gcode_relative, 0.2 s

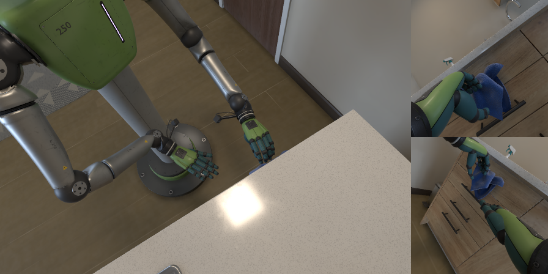R 399 -23 660, 41 7 -91, 89 16 42, 28, tips 55 104 74, 26 141 101, 4 153 102, -18 145 97, -40 122 85. L 585 114 770, 66 -39 -64, -55 32 -77, 51, tips 15 -14 124, 21 -80 125, 4 -80 125, -13 -80 122, -28 -82 109. Camera 722 -166 1623, -36 24 -90, 76 63 -14

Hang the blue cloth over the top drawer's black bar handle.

T1 G91 G1 X0.0 Y0.0 Z0.0 A0.0 B0.0 C0.0 S28.2
T2 G91 G1 X-7.4 Y2.8 Z4.8
